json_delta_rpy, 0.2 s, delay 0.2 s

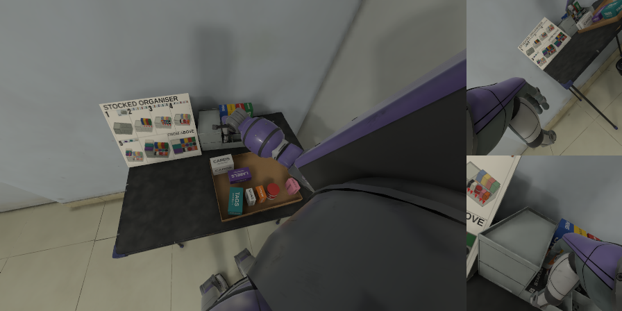R 530 -309 846, 11 11 -99, 89 -45 5, 42, tips 15 8 125, 15 86 125, 6 44 65, -10 42 58. L 176 455 881, 27 3 -96, -81 54 -21, 40, tips 15 -19 124, 24 -74 125, 6 -75 125, -10 -40 66. Base. Head -35 55. Camera 72 -41 1417, 47 -33 -82, -57 -82 0

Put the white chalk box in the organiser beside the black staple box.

{"right": {"position": {"x": -45.9, "y": 12.4, "z": 1.1}, "rotation": {"roll": -1.3, "pitch": 0.7, "yaw": 0.8}, "grip": 0.46, "middle": {"middle_x": 0.0, "middle_y": -0.1, "middle_z": 2.3}, "ring": {"ring_x": 0.0, "ring_y": 0.1, "ring_z": 0.9}}}
